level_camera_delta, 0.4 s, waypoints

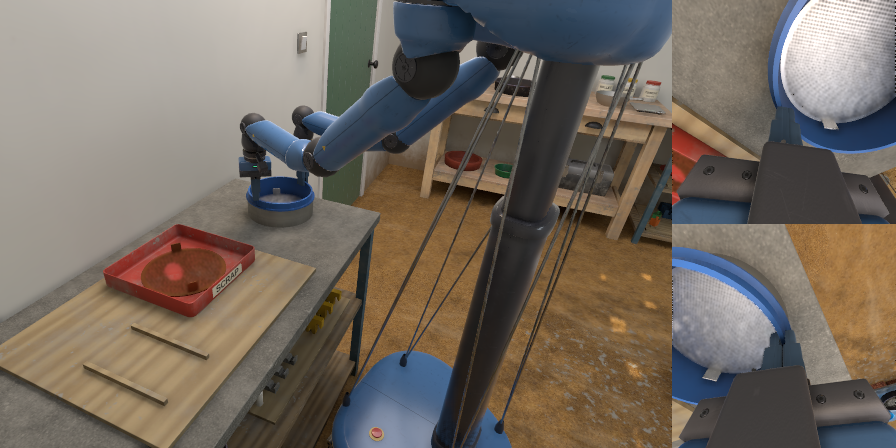R -82 620 1376, 1 100 -2, 66 1 75, 5. L -219 607 1220, -1 100 0, 97 1 24, 0. Base. Camera 703, 3 50 87, 100 -6 0

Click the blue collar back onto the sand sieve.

R500496500498500500495 L489465488500500500501 B500500500
